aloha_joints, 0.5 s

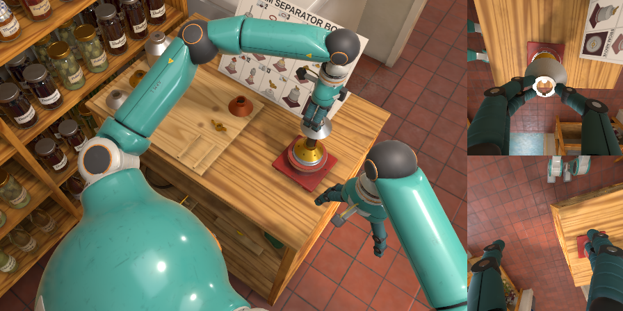R joints 151 82 -85 116 127 -100 -21, 386 -195 1075, 0 0 -100, 0 100 0, 126, tips 0 -75 146, 12 74 147, -12 74 147. L joints 141 44 -90 70 -63 95 68, 563 45 1027, 0 0 -100, 98 20 0, 28, tips 0 23 145, 12 -22 147, -12 -21 146. Torso joints 369. Base. Camera 16 -271 1814, 34 40 -85, 77 -64 0
[2.468, 0.766, -1.568, 1.226, -1.107, 1.661, 1.181, 0.22, 0.000, 0.023, 0.145, 0.012, -0.022, 0.147, -0.012, -0.021, 0.146, 2.629, 1.434, -1.484, 2.031, 2.215, -1.746, -0.374, 1.00, 0.000, -0.075, 0.146, 0.012, 0.074, 0.147, -0.012, 0.074, 0.147, 0.369, 0.000, 0.000, 0.000]

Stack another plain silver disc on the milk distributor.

[2.418, 0.775, -1.566, 1.240, -1.100, 1.632, 1.172, 0.10, 0.000, 0.008, 0.140, 0.012, -0.007, 0.142, -0.012, -0.010, 0.142, 2.628, 1.433, -1.485, 2.030, 2.214, -1.746, -0.374, 1.00, 0.000, -0.075, 0.146, 0.012, 0.074, 0.147, -0.012, 0.074, 0.147, 0.369, 0.000, 0.000, 0.000]
